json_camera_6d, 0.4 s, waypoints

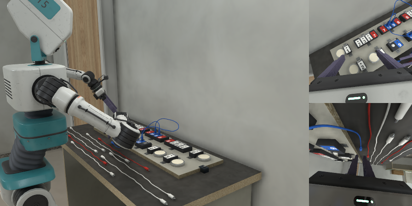R -234 179 1599, -29 41 87, -93 10 -36, 19. L -241 46 1791, 58 76 27, 20 19 -96, 128. Base. Camera 554, -3 -98 -21
{"right": {"position": [-0.234, 0.179, 1.599], "rotation": [0.235, 0.906, -0.353, -0.929, 0.102, -0.355], "gripper": 0.019}, "left": {"position": [-0.241, 0.046, 1.791], "rotation": [0.788, -0.615, 0.035, 0.195, 0.195, -0.961], "gripper": 0.128}, "base": [0.000, 0.000, 0.000]}

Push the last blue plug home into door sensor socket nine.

{"right": {"position": [-0.229, 0.210, 1.607], "rotation": [0.234, 0.906, -0.353, -0.929, 0.101, -0.355], "gripper": 0.019}, "left": {"position": [-0.241, 0.045, 1.791], "rotation": [0.788, -0.615, 0.035, 0.195, 0.196, -0.961], "gripper": 0.128}, "base": [0.000, 0.000, 0.000]}
